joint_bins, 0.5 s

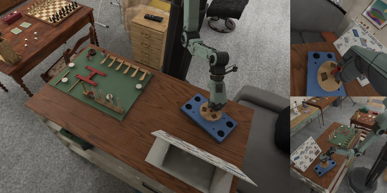R joints -34 21 98 -6 -82 9, 597 350 1008, 0 0 -100, 91 41 0, 4, tips 19 40 148, 21 71 150, 8 54 76, -13 51 68. Torso joints 759. Base. Camera 1226 194 1851, -53 -20 -82, -38 92 2

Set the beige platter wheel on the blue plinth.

126 123 131 123 134 138 0 128 128 128 128 128 128 128 128 128 128 128 128 128 128 128 128
